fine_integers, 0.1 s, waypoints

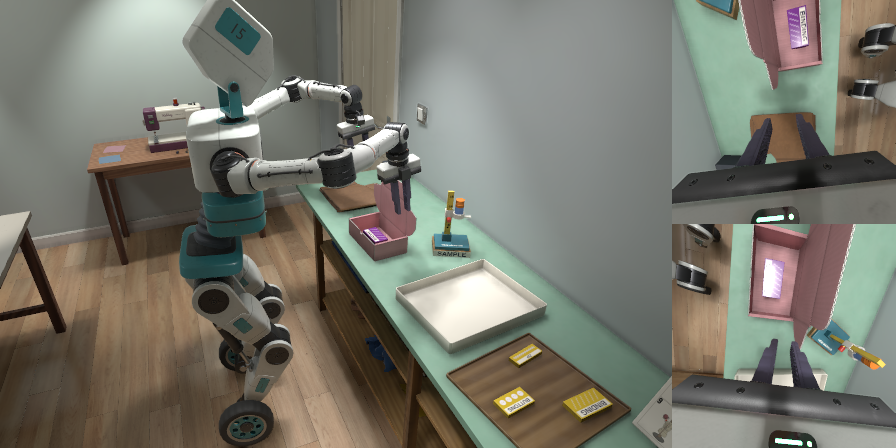R 568 -186 202, 14 3 -99, 97 18 15, 24. L 520 149 236, 15 3 -99, -97 -18 -15, 45. Base. Camera 87 -1450 896, 18 85 -49, 98 -21 -2
56768,-18624,20166,19489,23436,1781,2376,51980,14937,23560,-23256,19245,-1417,4510,0,0,0

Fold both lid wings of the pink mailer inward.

61061,-17724,20166,19376,23403,1896,2376,54814,9195,20560,-23109,19489,-1603,2428,35,3,-3
